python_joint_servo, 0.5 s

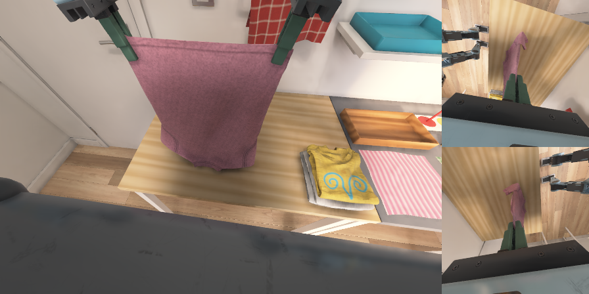R joints 135 22 -78 88 111 -99 -18, 475 -51 401, 5 18 -98, -100 0 -5, 3. L joints 135 48 -82 97 113 -102 -34, 478 234 387, 5 -18 -98, 100 2 5, 3. Torso joints 437. Base. Head 8 55. Camera 169 10 537, 57 8 -82, 14 -99 0
right.servo_j([2.349, 0.390, -1.365, 1.543, 1.939, -1.728, -0.319])
right.gripper.move(0.003)
left.servo_j([2.363, 0.844, -1.429, 1.698, 1.969, -1.781, -0.600])
left.gripper.move(0.003)
torso.move(0.437)
base.move(0.000, 0.000, 0.000)
head.move(0.139, 0.959)

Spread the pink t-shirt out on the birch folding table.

right.servo_j([2.497, 0.404, -1.296, 1.603, 2.060, -1.801, -0.206])
right.gripper.move(0.000)
left.servo_j([2.521, 0.861, -1.370, 1.761, 2.099, -1.878, -0.483])
left.gripper.move(0.001)
torso.move(0.435)
